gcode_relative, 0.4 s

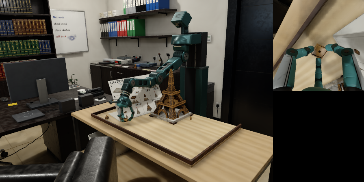R 729 33 53, 0 0 -100, -97 -23 0, 39, tips 0 -23 152, 28 16 152, -24 14 152. Base. Camera 1519 1058 594, -64 -72 -26, -74 67 -4

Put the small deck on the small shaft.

G91 G1 X0.1 Y0.1 Z1.4 A0.0 B0.0 C0.0 S24.2
M100 (index) -0.4 0.8 0.9
M100 (middle) 0.9 0.1 -1.0
